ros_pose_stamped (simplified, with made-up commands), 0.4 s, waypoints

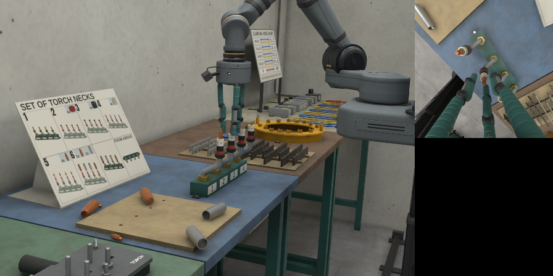R 459 158 170, -1 -1 -100, 99 11 -1, 34. Base. Camera -127 1627 475, 40 -89 -21, -91 -42 3
pose: {position: {x: 0.4593, y: 0.1585, z: 0.1704}, orientation: {x: 0.668, y: 0.744, z: -0.005, w: 0.001}}
gripper: {position: 0.0344}
base: {forward: 0.0000, left: 0.0000, turn_left: 0.000}

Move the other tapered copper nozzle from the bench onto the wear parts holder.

pose: {position: {x: 0.4593, y: 0.1572, z: 0.2332}, orientation: {x: 0.667, y: 0.745, z: -0.005, w: 0.001}}
base: {forward: 0.0000, left: 0.0002, turn_left: 0.000}
